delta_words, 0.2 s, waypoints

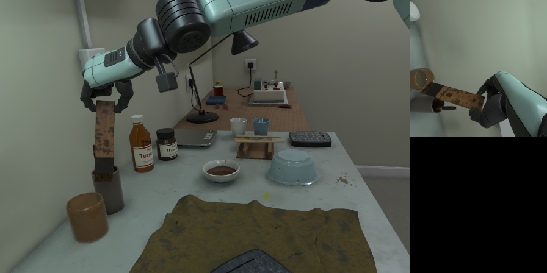R -207 125 568, -33 77 55, -94 -19 -30, 18, tips 15 24 124, 14 70 125, 6 45 63, -10 42 56, -22 42 51. Camera 384, -2 33 94, 100 6 0

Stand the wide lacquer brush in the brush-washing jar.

R left 67 down 11 near 31 tipaway 10 ccw 13 tipright 6 close 15t500520495i503480495m500500500r500500500l500500500
